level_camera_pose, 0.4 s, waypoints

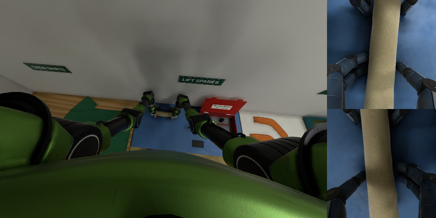R 62 993 358, -37 93 6, 12 -1 99, 50, tips 0 -33 146, 12 32 147, -12 35 147. L -47 992 369, 37 93 -5, -12 0 -99, 49, tips 0 33 146, 12 -32 147, -12 -32 147. Base. Camera 1014, 0 92 39, 100 0 0
R515748339463593506512499599050t500500500i500500500m500500500 L488748342537593495488500401049t500500500i500500500m500500500 B500500500

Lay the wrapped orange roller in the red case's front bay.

R515748339463593505512500599024t500508500i500493500m500491500 L488748342537593495488500401023t500482496i500515497m500515497
